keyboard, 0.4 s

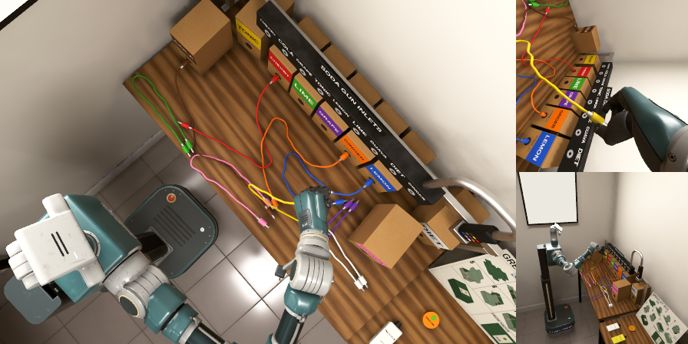R 165 920 22, 61 70 38, -52 -1 85, 4, tips 15 33 123, 16 60 124, 7 45 62, -10 43 56, -22 42 51. Base. Camera 1338, 1 100 9, 100 -1 0

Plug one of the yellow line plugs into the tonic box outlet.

> d10 s25 e3 x4 B -3 4 2.4
